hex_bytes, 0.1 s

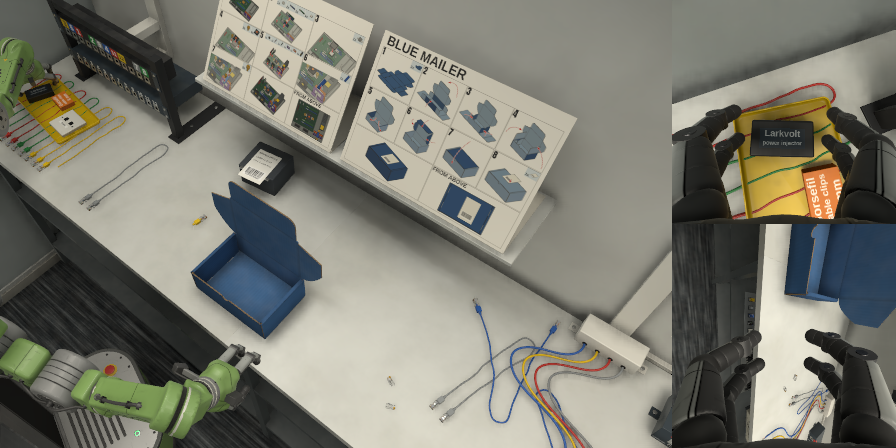R -196 1147 464, 29 77 57, 35 -64 68, 48, tips 18 -32 147, 18 32 147, -18 32 146, -18 -32 147. L -999 1269 1513, -27 84 47, 87 0 50, 95, tips 18 56 147, 18 -56 146, -18 -56 147, -18 55 147. Base. Camera 2168, 0 81 59, 100 0 0

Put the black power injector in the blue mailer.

8008008008008008009E88008008008008008008008008008008008007E48068368008008005CE800800800800800800800800800800800800800800800
